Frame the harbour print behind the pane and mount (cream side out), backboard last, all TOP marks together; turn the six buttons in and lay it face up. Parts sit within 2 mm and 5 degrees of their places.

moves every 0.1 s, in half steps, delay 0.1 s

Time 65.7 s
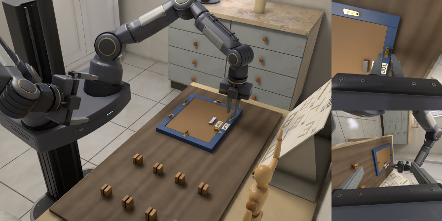C535 R449628447547547574525412540110e372564452 L565685513499600500588500453018e520600571

L502498506500512500500
hold
hold
hold
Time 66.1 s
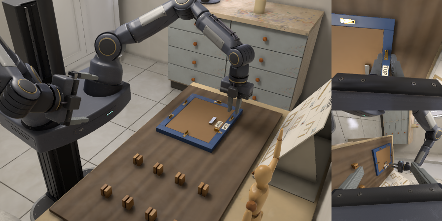C535 R449628447547547574525412540110e372564452 L566685514500600500584500446018e520600572

hold
hold
L497498499
hold
L497498499
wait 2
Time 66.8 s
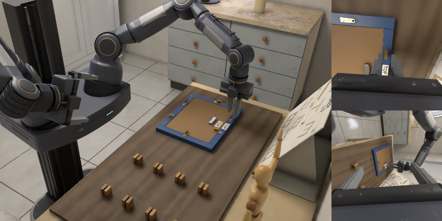C535 R449628447547547574525412540110e372564452 L565685514500600500584500446018e520600572

L498512501
L499524503
L497528503
L497522503501498497482
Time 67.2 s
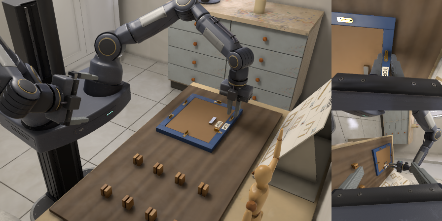C535 R449628447547547574525412540110e372564452 L565688514500600500584500447018e520601572

L498512501
L498504501500500500500
hold
hold
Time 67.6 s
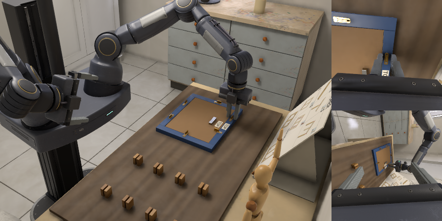C535 R449628447547547574525412540110e372564452 L565691514500600500585500447011e521602571

hold
L498498501500496500500
L494498502500472500500
L491498503500444500500
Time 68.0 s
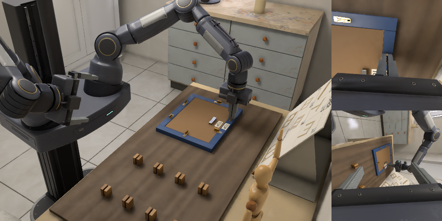C535 R449628447547547574525412540110e372564452 L565691514500600500587500450002e521603571

L488498502500420500500e494486496
L485498501500404500500e492482495
L485498499500400500500e490480489
L484498497500398500500e487480483
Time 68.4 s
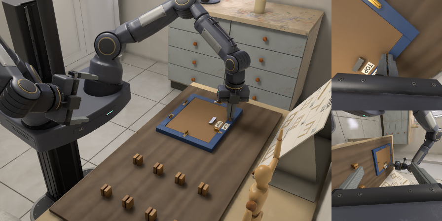C535 R449628447547547574525412540110e372563452 L563691515500600500600500508002e520599571

L485498495500396500500e489480481
L486498492500400500500e490484480
L491498493500416500500
L493498494500436500516
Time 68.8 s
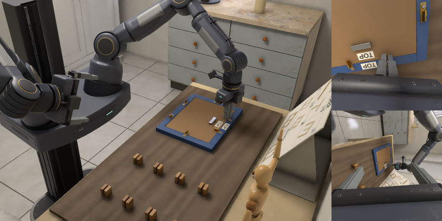C535 R449628447547547574525412540110e372564452 L560691513500600500569500573002e517595567

L497498497500466500500
L497498499
L498498501500498500500
hold
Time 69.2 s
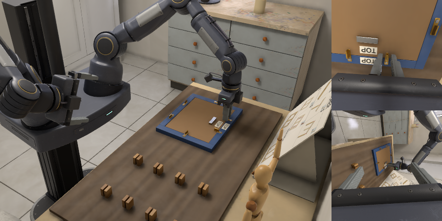C535 R449628447547547574525412540110e372564452 L560691512500600500552500586018e516593565

hold
L499494503
L498478505
L497462514
L492468548
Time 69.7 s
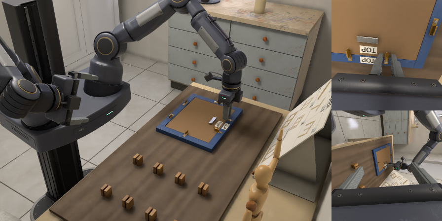C535 R449628447547547574525412540110e372564452 L560689513500600500551500586018e515592565

L489482585500502500500
L488494605
L487496603500502500500
L489498579500502500500
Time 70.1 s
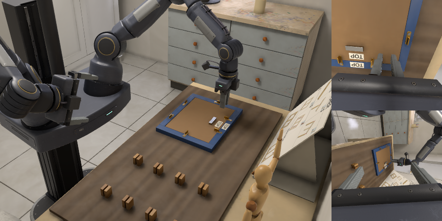C535 R449628447547547574525412540110e372564452 L558685531500600500552500585018e508584578

L492498552
L495500527
hold
hold
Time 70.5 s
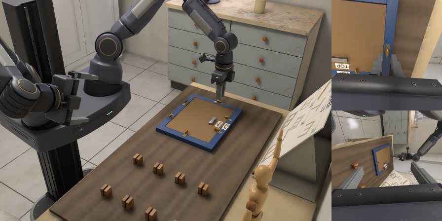C535 R449628447547547574525412540110e372564452 L556685540500600500553500585018e506583582

hold
L498510501
L498524501
L498528501
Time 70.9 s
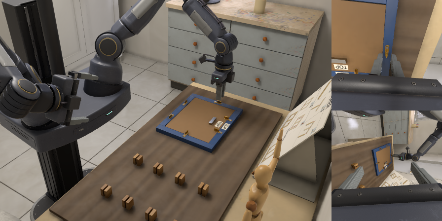C535 R449628447547547574525412540110e372564452 L556687540500600500553500585018e506583582

L498524501500500500482
L498514501
hold
hold
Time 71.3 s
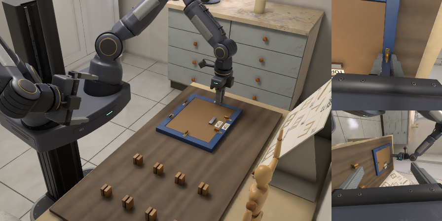C535 R449628447547547574525412540110e372564452 L556691540500600500553500585018e509585581

hold
hold
L497498499500506500500
L497498497500528500500e504508511
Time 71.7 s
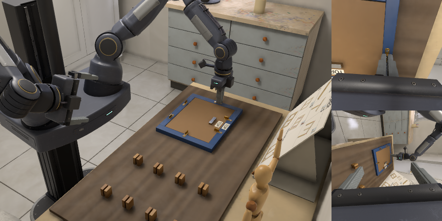C535 R449628447547547574525412540110e372564452 L556691540500600500553500585002e509585581

L493498494500556500500
L491498493500580500500
L489498493500594500500
L485498495500600500500
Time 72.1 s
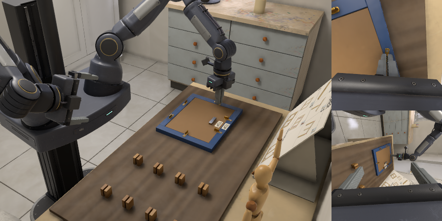C535 R449628447547547574525412540110e372564452 L555691539500600501585499553002e509587583

L484498497500604500500
L485498499500604500500e503514525
L484498502500600500500
L486498503501584502500
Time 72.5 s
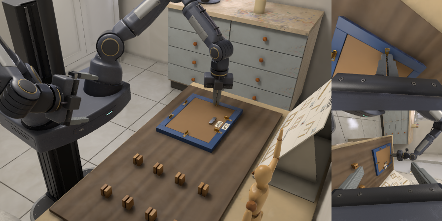C535 R449628447547547574525412540110e372564452 L552691538501600500598499481002e509589587

L491498503501562502516
L494498502500534500500
L496498501
L498498501500502500500
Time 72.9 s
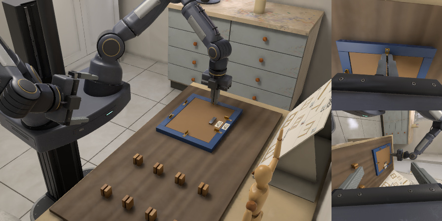C535 R449628447547547574525412540110e372564452 L551691539500600500584500446006e509590590

hold
hold
L498496501
L496478500
L487462494
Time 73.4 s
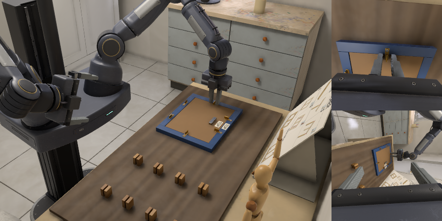C535 R449628447547547574525412540110e372564452 L551691539500600501584500446018e509590590

L456466478
L424484462
L405494452
L402498449e489480481
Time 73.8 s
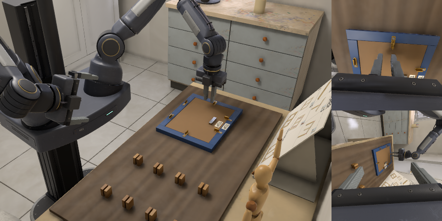C535 R449628447547547574525412540110e372564452 L542685534500600501584500446018e505584589

L400498448498498501500e494484477
L400498448e496486472
L405498452
L411500456
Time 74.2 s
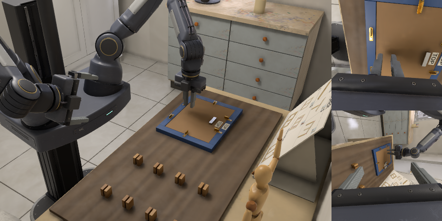C535 R449628447547547574525412540110e372564452 L522685523501600500584500446018e503580584

L432500466500498500500
L453500477
L475498490
hold
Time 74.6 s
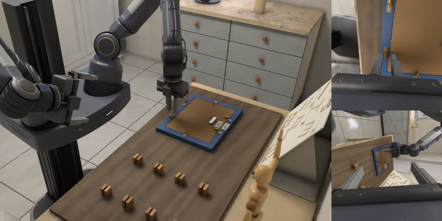C535 R449628447547547574525412540110e372564452 L507685515501600500585499447018e503578577

hold
L500500500
L500502500
L500512500
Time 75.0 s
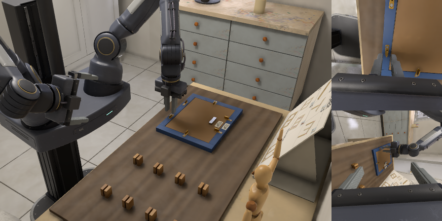C535 R449628447547547574525412540110e372564452 L506685515500600500585500447018e502578577

L501522502
L499528503
L498524501498500501482
L498514501
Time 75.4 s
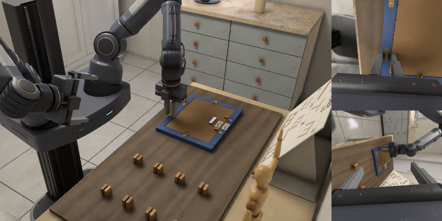C535 R449628447547547574525412540110e372564452 L506690515500600500585500447018e505580575

L500504500500500500500
hold
L500498500500496500500
L504498499500472500500
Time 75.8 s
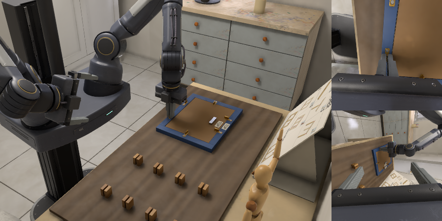C535 R449628447547547574525412540110e372564452 L506691515500600500585500447002e506581574

L508498497500446500500
L512498498500422500500e495494491
L515498499500404500500e492492490
L515498501499396498500e489488487
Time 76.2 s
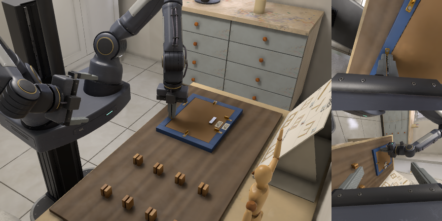C535 R449628447547547574525412540110e372564452 L508691514499600500599501489002e505580573

L514498503501398497500
L513498506502398499500
L512498508500400500500
L507498508500418500500
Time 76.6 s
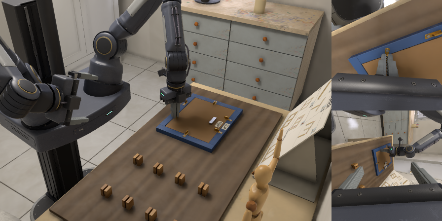C535 R449628447547547574525412540110e372564452 L511691515500600500580500560002e503577570

L505498507500438500516
L502498506500464500500
L501498502
hold
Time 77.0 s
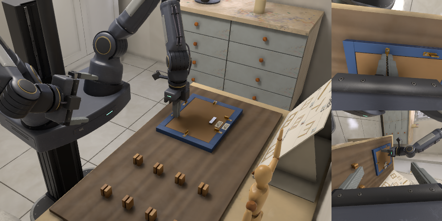C535 R449628447547547574525412540110e372564452 L512691516500600500552500585002e500575569

L500498500500498500500
hold
L499496503
L498478505500498500500
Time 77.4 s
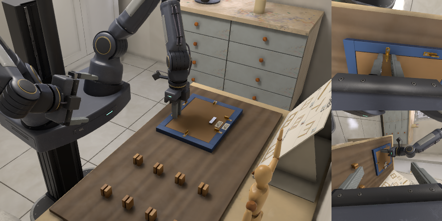C535 R449628447547547574525412540110e372564452 L512691516500600500551500586018e500575569

L500460506500494500500
L503466514500478500500
L508486523500462500500
L512498532500444500500e488494515
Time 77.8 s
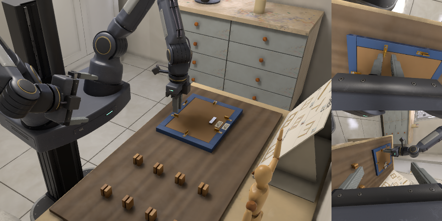C535 R449628447547547574525412540110e372564452 L512685518500600500541500591018e496572572

L516500537500434500500
L518498542500426500500
L517498547500420500500
L517498547500418500500
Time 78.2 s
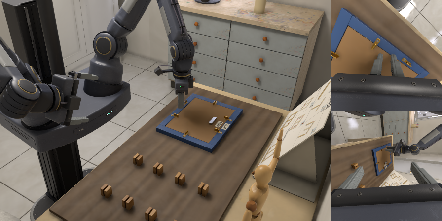C535 R449628447547547574525412540110e372564452 L516685526500600500492500600018e493570575

L517500545502418499500
L518500542502424499500
L516498539500430500500
L512498534500442500500
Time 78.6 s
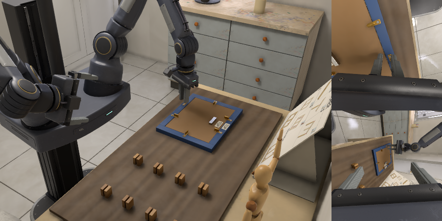C535 R449628447547547574525412540110e372564452 L520685535500600500439500579018e489568577

L510498528500452500500
L507500519500466500500
L503500514500478500500
L500498506
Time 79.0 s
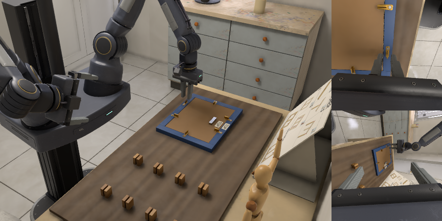C535 R449628447547547574525412540110e372564452 L522685540500600500417500555018e487567578

L499498503500498500500
hold
hold
L499512503
L499524503
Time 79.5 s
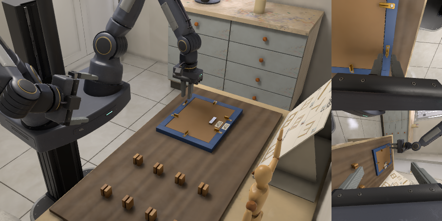C535 R449628447547547574525412540110e372564452 L522685541499600500415500553018e487567578

L497528503e522512496
L496522501499500498482
L498514501
hold
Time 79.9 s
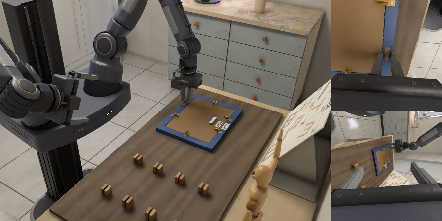C535 R449628447547547574525412540110e372564452 L522690541500600500415500553018e491569577

hold
hold
hold
L500498500500504500500
L502498499500528500500
